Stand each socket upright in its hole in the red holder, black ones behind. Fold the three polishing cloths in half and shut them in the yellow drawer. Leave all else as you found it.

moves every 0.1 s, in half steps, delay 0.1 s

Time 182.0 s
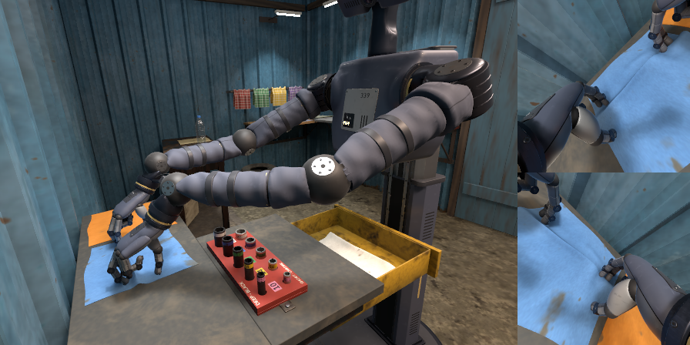C517 R405597427499600499424499435050t515512625i524577626m506577626r490540566l479539559e485545493 L427598385499600500595501533050t515488624i524426625m506419625r490459566l479461560e529542374

Rt500505500i500494500m500494500 Li500505500m500505500
Ri500493500m500494500 Li500505500m500505500
Rt501506499i500492499m500494499 Li500505500m500506500
R501508504501500497500t501506500i500492499m500493499 Lt500499500i500506500
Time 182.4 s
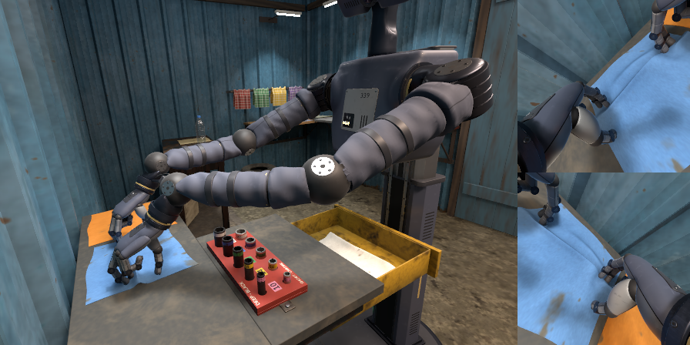C517 R404597427499600499424498435043t514514625i524574626m506572626r490540566l479539559e485545493 L427598385499600500595501533048t515489624i524430626m506422626r490459566l479461560e529542374

Rt500506500i500492499m500493499 Li499506500m500506500
Rt500505500i499498499 Li499507499m500506499
Rt500506500i499500500m500494500 Li499502499m500506499
Rt500506500m500495500 Lm500505500
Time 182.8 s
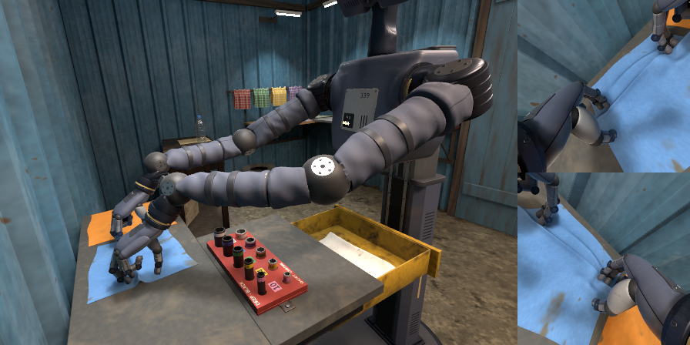C517 R404597427499600499424499435032t515519625i524568625m506565625r490540566l479539559e485545493 L427597385499600500595501533043t515488624i524434626m506428626r490459566l479461560e529542373

Rt500506500m500494500 Lm500504500
Rt500507500m500498499 Lm500504500
Rt500507500m500499499 Lm500505500
Rt500506500 Lm500505500
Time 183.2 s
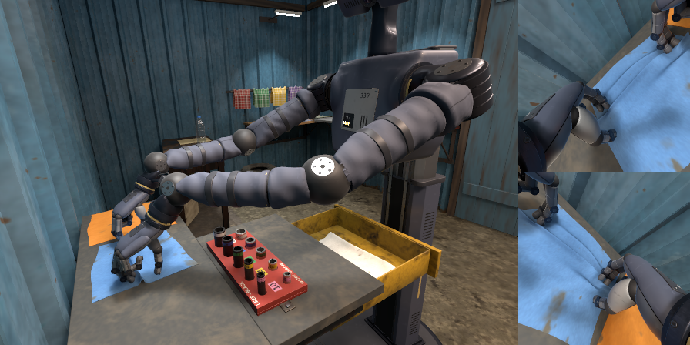C517 R404597427499600499424499435026t515525625i523569626m506563626r490540566l479539559e485545493 L427598386499600500595501533039t514488624i524434625m506433625r490459566l479461560e529542374

Rt500507500 Lm500505500
Rt500508500 Lm500503500
Rt500504499i500498500 L502508499t501489499i500503499m500504498r500500499l500500499
R498510501t501513496i500494499m500494498r500500499 Lt501480497i499507498m499508496r500500497l500500497
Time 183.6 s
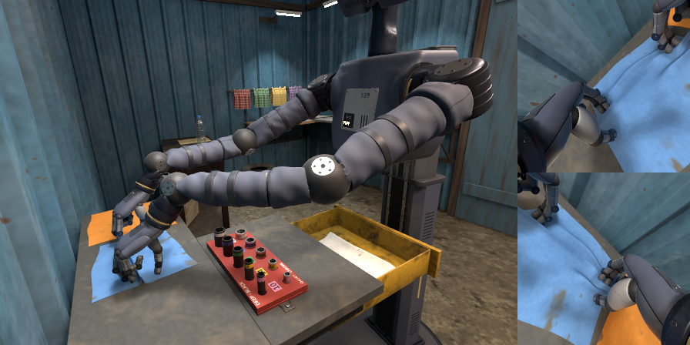C517 R405597427500600499424499435023t515527626i523569626m506563626r490540566l479539559e485545493 L427598385499600500595501533038t515488624i523434625m507435626r490459566l479461560e529542374

Rt502521493i499489497m499490496r500500497l500500497 Lt502475495i499510497m499511495
Rt502526491i499488496m499488495 Lt502478496i499509498m499509497r500500497
Rt501516494i499490497m499492497r500500497 Lt501486497i499507499m500507499r500500497l501499498
Rm500494498r500500497l501501498 Lt500493499i499506499m500505500l501499498
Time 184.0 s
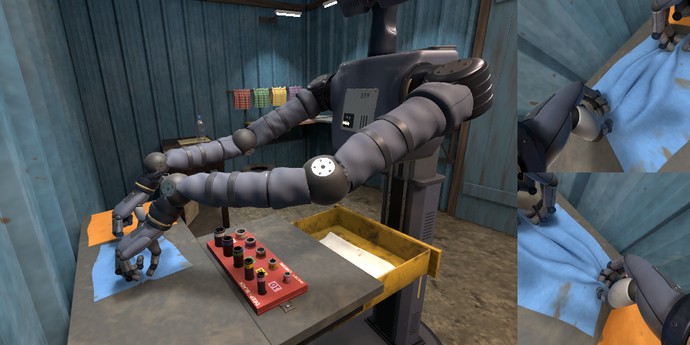C517 R404598427500600499424499435001t516542621i523562624m506556623r490540563l479539557e485545492 L428598385499600500594500533007t516466621i523443623m506445621r490460563l479461557e529542374

Ri499495499l501501498 Lt500493498i499507499m500506499r500500497l501499498
Ri499494499r500500497l501501498 Lt500492498i500508498m500507498r500500497l500500498
Rt501511495m500493497r500500497l500500498 Lt500490497i499509498m500508498l500500498
Rl500500498 Lm499509498r499499497l500500498
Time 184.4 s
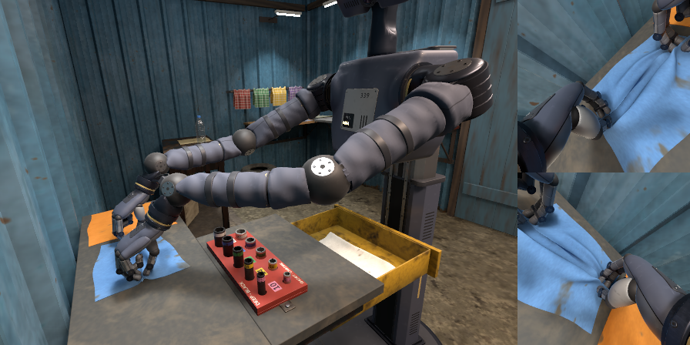C517 R404598427499600499424499435001t516543621i523561624m506556623r490540561l479540555e485545493 L427598385499600500594501533002t517463621i522446624m506447623r491460560l479460554e529542374

Rt501512495i499493498m499492497r500501498l500500498 Lt500488497i498509498m499509497l500500498
Rr500501498l500501498 Lt500487496i499510497m499510496l500499498
Lm500510496r500499498
Rt501513495r499501499 Lt500485495i498511496m499511496l500499499
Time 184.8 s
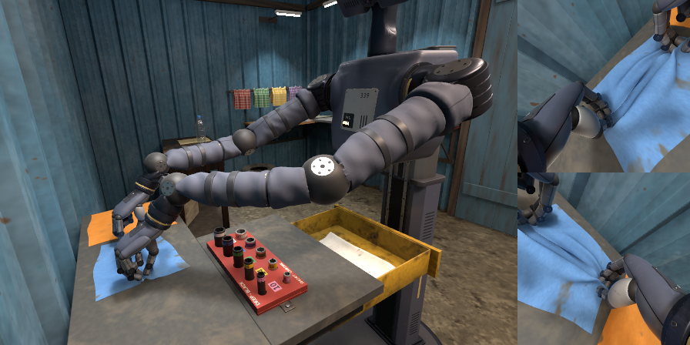C517 R404598427499600499424499435000t516543621i523560624m505556624r490540558l479541552e485545493 L427598385499600500594501533001t517464622i523448625m506449624r490459557l479459552e529542374

Lr500499499
R501502502r500502499 L504504501t499484494m499511495r500498499
R501500502 L504502499t500483494i498511496
R501496502m500492497 L503498497
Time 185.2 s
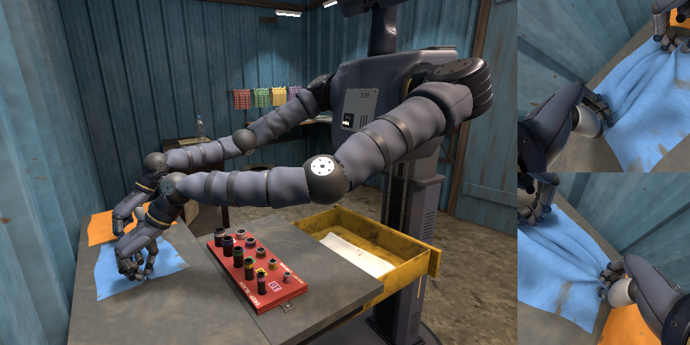C517 R404598427499600499424499435000t516543622i523560624m505556624r490541557l478541551e485545493 L427597386499600500595501533000t517464623i522449625m504451625r490458556l478458551e529542373

R501490502i499493498 L502492499i498511496m499510495
R501484502 L502486499t499482494i497511496m498511495
R500480500t501514494m500492496r499501500 L500480500i497512496
R500478500i499492497 L500476500t499481493
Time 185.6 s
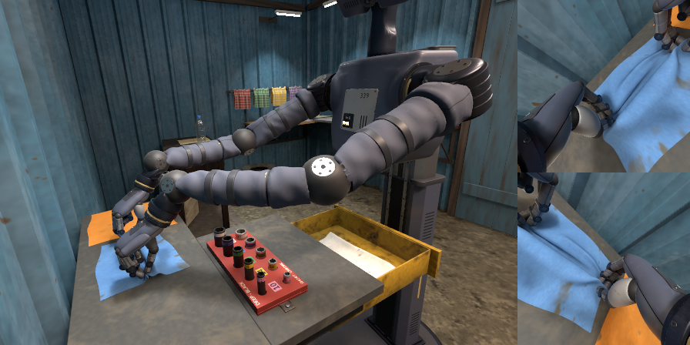C517 R405596427500600499424500435000t516542622i523560624m505555624r490542556l478541551e485544494 L428596385500600500594500533000t518465623i523450625m508452625r490457556l478458551e529542373

R500474500 L500474500t499480493i497512495m499511494
R500472500 L500472500
R500470500 L500470500m500504498
R500470500 L500470500t500481493i498513495
